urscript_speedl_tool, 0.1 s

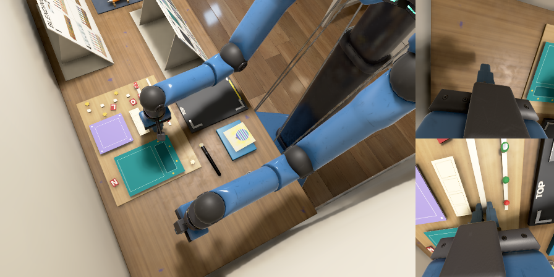R -117 1003 462, -3 100 6, 89 0 46, 12. L -20 950 102, -32 94 -12, -45 -4 89, 0. Base. Camera 1022, 6 92 39, 100 -6 0

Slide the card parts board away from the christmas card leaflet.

speedl(in_tool([-0.120, 0.003, -0.009, 0.00, 0.00, 0.00]), a=5) # right
rq_move(238) # right
speedl(in_tool([0.000, 0.000, 0.000, 0.00, 0.00, 0.00]), a=5) # left
rq_move(254) # left
set_base([0.000, 0.000, 0.00])
